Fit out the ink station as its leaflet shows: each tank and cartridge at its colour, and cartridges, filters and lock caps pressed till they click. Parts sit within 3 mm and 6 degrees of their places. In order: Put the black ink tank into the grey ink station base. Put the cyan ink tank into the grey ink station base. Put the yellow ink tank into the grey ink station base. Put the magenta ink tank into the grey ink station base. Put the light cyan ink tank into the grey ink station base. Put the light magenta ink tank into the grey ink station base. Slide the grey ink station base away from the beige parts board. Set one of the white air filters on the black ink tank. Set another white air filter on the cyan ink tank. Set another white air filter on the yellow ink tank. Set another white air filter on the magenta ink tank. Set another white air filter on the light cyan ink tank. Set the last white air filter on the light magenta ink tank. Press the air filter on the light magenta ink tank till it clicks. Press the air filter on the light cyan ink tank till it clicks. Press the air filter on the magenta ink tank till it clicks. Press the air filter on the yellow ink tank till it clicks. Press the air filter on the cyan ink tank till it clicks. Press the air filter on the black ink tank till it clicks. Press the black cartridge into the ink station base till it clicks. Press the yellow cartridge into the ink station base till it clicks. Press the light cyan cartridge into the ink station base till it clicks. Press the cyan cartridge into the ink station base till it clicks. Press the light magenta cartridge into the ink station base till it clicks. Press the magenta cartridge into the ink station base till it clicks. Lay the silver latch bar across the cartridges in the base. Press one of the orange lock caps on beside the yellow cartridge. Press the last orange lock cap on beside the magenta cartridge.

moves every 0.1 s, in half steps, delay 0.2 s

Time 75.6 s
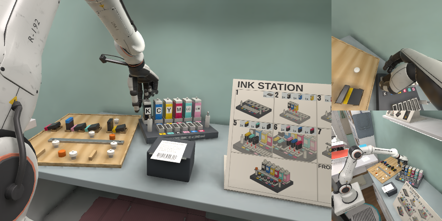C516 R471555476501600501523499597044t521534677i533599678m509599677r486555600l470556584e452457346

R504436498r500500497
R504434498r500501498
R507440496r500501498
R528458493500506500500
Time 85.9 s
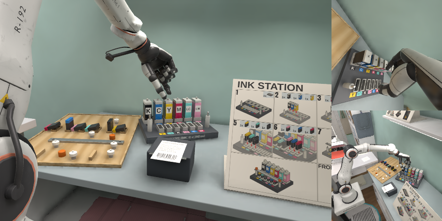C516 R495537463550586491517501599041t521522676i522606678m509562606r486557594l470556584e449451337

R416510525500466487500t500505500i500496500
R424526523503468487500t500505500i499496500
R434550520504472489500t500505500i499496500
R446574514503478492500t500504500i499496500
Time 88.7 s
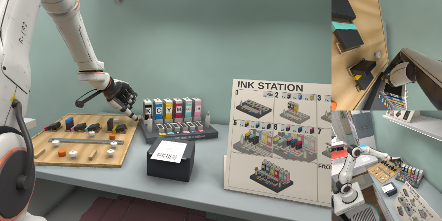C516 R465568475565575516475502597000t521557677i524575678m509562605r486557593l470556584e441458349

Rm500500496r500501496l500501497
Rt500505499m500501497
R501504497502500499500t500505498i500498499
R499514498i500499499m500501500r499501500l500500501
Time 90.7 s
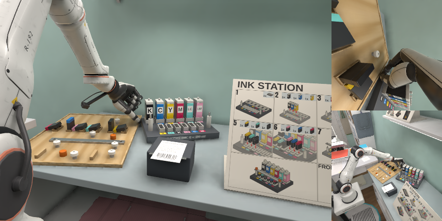C516 R471572481565575510484501599000t524558675i524573677m509562594r486558584l469558576e443464356

R513496500t502533485i508467484m500501497r499501497l500501497
Rm500502498r499502498
Rt502534485i507466483
Rt502535485l501500500
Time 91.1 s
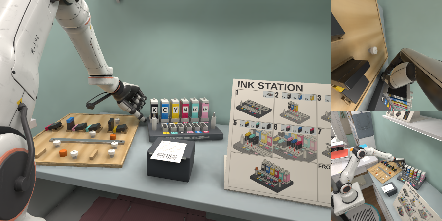C516 R474572482566575509486500599000t524559675i524573677m509563590r486559579l469560572e443465357

R513498498
R513498498i507465483
hold
R514498502t502535484
R515498503501504497500t502536484i507464482
R520498508501506497500
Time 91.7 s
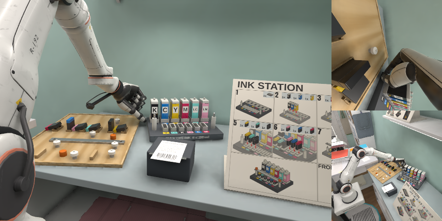C516 R474572482566574509486500599000t524559676i524573678m509564589r485561579l469560572e443465357

R522498513500508500500
R528498520500510500500
R533500521501512497500
R535500520501512497500
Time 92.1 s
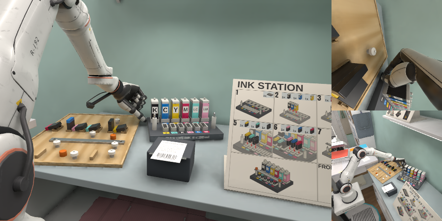C516 R475572484566575506491500600000t524558676i524572678m509564589r485561579l469560572e443468360

R539498519502512499500
R540498518502512499500
R541498515501512497500
R542498512501512497500
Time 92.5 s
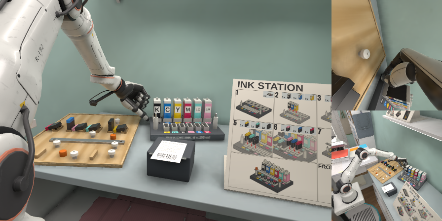C516 R478572489566575500499500600000t524558676i524572678m509564589r485561579l469560572e443473365

R543498510501512497500
R540498509501512497500
R538498505501510497500
R540498504502510499500
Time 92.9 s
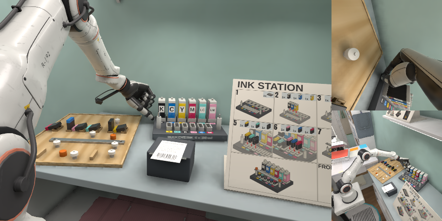C516 R484572492567574494508501600000t524558676i524572678m509564589r485561579l469560572e444478369

R541498502502510499500
R540498500501508497500
R539498498499508498500
R542498494499508498500
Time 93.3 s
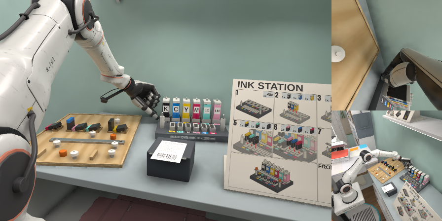C516 R489572493566575491513500599000t524558676i524572678m509564589r485561579l469560572e446480370

R543498492501508497500
R542498490501508497500
R539498489
R540498486499506498500
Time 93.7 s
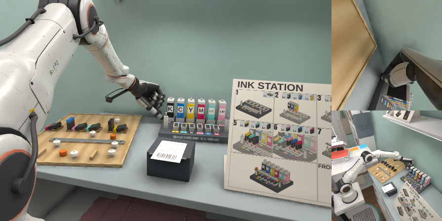C516 R495572493566574488518500598000t524559676i524573678m509564589r485561579l469560572e448483372

R541498484
R540500482500504500500
R538500478500504500500
R534500478
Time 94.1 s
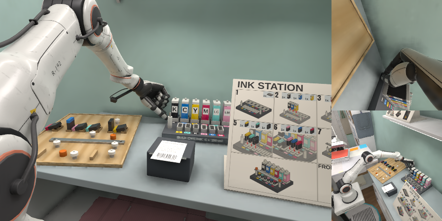C516 R501572492566574486521500598000t524559676i524573678m509564589r485561579l469560572e450482371

R530500480
R527500482
R523500484
R520500487
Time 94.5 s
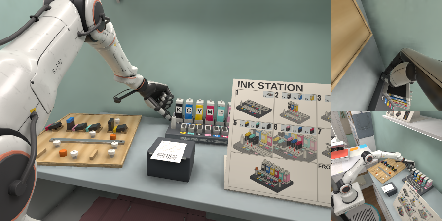C516 R504572490565574486521500598000t524559676i524573678m509564589r485561579l469560572e451480370

hold
R516502492
hold
hold
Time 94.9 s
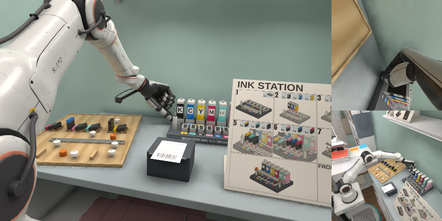C516 R505572489565574486522500598000t524559676i524573678m509564589r485561579l469560572e452480370

R507502492
R499500494
R489494496
R482486500
R479470502r500501500
R485456501
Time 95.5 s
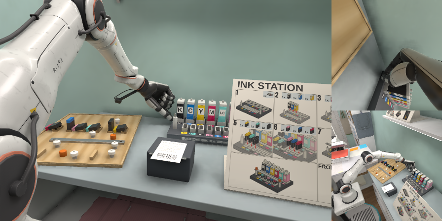C516 R504571488565574485522500597000t523559676i524573678m509564589r485561579l469560572e451480370

R496438497501504502500
R508422494504508503500
R520410487508516507500
R529402483510522511500
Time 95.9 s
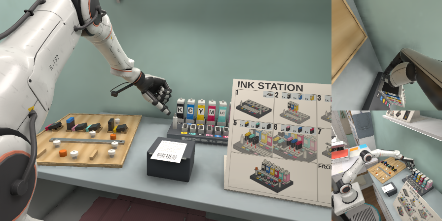C516 R501563489565574485523500597000t523559676i524573678m509564589r486561579l469560572e449477368

R537416479512526514500t502529487i506470486m500501497r500501497l500501498
R540434477514528513500t501522491i504478491m500501496l499501497
R540456477514530513500t500514494i503486494r500501497
R540470477515530512500t498506497i500494498m500501497r500501497l499501498
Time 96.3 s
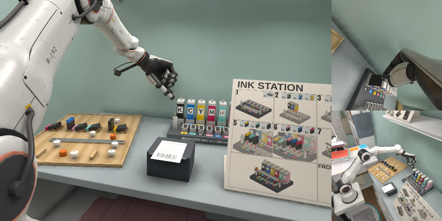C516 R506544486557580482537495593000t523559676i524573678m509565588r486561579l469560571e451472364

R540484477515528512500t497501498i497499499m500500501r500501500l501500501
R540490477515528512500t497501499i499499500m500498505r500499504l502498504
R539494476515528512500t499501499m500497508r500498507l503497506
R537496476515528512500m500498508r500497507l502497506
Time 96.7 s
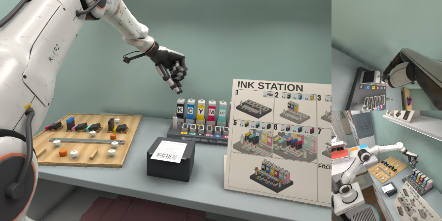C516 R515538480542589481559489580000t523557676i524574678m510565585r486562576l467561569e456470362

R539496476515528512500m500499506l501498504
R537498476515526512500r500499503l500499503
R541500475514526511500m500500502
R541502475514528511500l501500501
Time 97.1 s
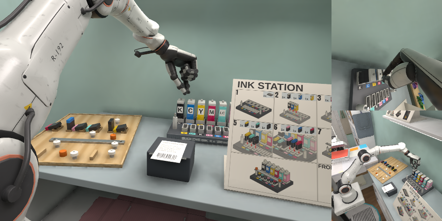C516 R522538476531594484574487566000t522556675i524575679m510563594r486559584l469557576e459470360

R541504475515530512500i500498499l501500501
R539504476513528512500t500503499
R538504474513528512500m500500501
R538506474514530511500
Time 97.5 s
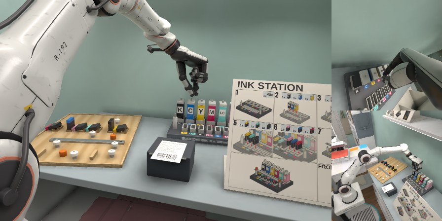C516 R531539471518598491589488544000t522556675i524574679m509563596r486559585l470557577e464469359

R542506472513530509500
R540510473512530510500
R540520473511532508500
R540532473510532506500
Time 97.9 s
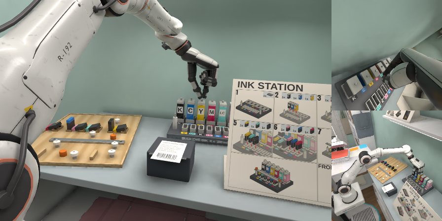C516 R539541466508600498597492522000t522557675i524575679m509563597r486559585l470557578e468470358

R542548472510532506500
R539560476510530506500
R534560478509526504500
R524550481505522502500
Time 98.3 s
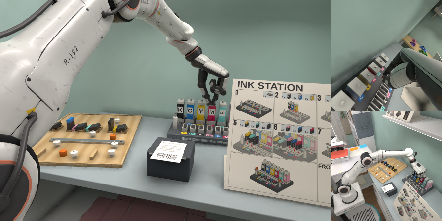C516 R547547462503600505600497501000t522557675i524575679m509563597r486559585l470557578e471472359

R515536486503514501500i501497499
R508524494502506499500
R503512496
hold
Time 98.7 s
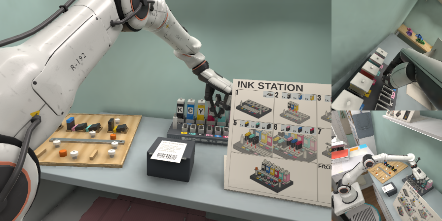C516 R553560458502600509599500484000t522557675i524574678m509563597r486559585l470557578e475476361

hold
hold
hold
hold
hold
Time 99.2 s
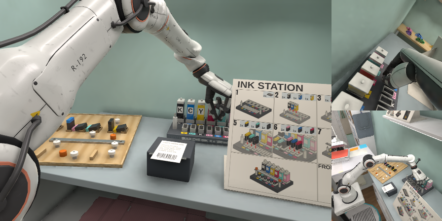C516 R553561458502600509599499484000t522557675i524574678m509563597r486559585l470557578e475476361

R497498499500502500500
hold
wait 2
R498514496
R497528495498502501500
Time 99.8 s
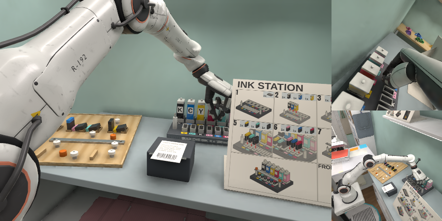C516 R553561458502600509598499483000t522557675i524574678m509563597r486559585l470557578e475477361

R498532492
R498524492
R497516490
R497508490
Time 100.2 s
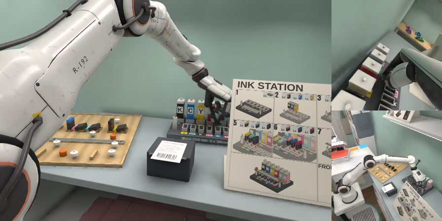C516 R552566457502600508598500482000t522557675i524574678m509563597r486559585l470557578e475478362

R497502486
R497498481500502500500
R494496476500504500500t500508498i501492497r500500501
R492498471498506501500t500521493i503480492
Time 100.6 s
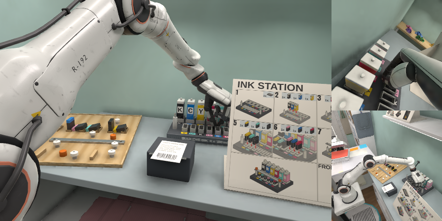C516 R552568455502600508598500482000t523556675i524574678m509563597r486559585l470557578e475476360

R491500464498508501500t500534486i506467484m500500498r499500498l500501499
R491498460498508501500t499536484i505464482m500500496r499501496l500501497
R492500462498506501500
R491500464498506501500i507463482m500500496r500501496l501501497
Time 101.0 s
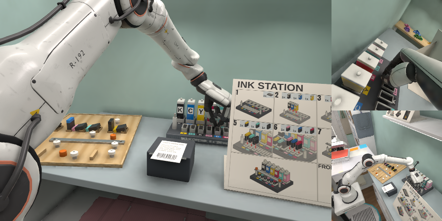C516 R551568452503600509598499478000t527559675i525574678m509563596r486559586l469557578e474473359

R494500470m500501496r500501497l500501497
R496500475496504502500t499534485
Rr500501498
hold
